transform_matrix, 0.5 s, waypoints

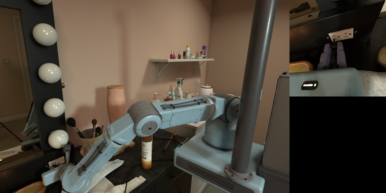R 553 558 85, 98 0 -21, 0 -100 -2, 18. Base. Camera -148 768 555, 65 -72 -24, -74 -67 1
matrix: 0.205 -0.005 0.979 0.553 -0.023 -1.000 0.000 0.558 0.978 -0.022 -0.205 0.085; gripper: 0.018
base: 0.000 0.000 0.000

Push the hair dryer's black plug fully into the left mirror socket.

matrix: 0.202 -0.005 0.979 0.574 -0.024 -1.000 0.000 0.558 0.979 -0.023 -0.203 0.085; gripper: 0.000
